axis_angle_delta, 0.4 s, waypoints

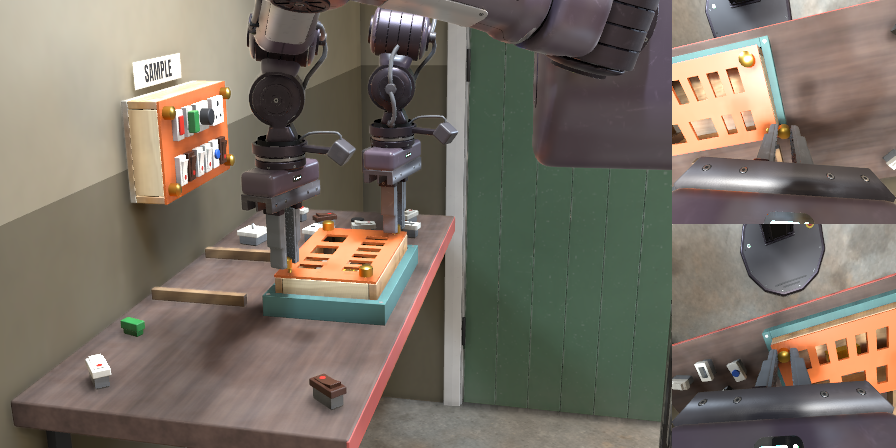R 345 -95 72, -1 0 -100, 21 98 0, 17. L 444 129 86, 0 0 -100, 27 96 0, 18. Base. Camera 98 1119 432, 26 -93 -28, -96 -26 -3

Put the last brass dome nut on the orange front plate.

right position: 0.0 0.0 -0.1; gripper: 1.3
left position: 0.3 -2.8 0.0; rotation: -0.01 0.00 1.00 11.5; gripper: 1.4
base: 0.0 0.0 0.0
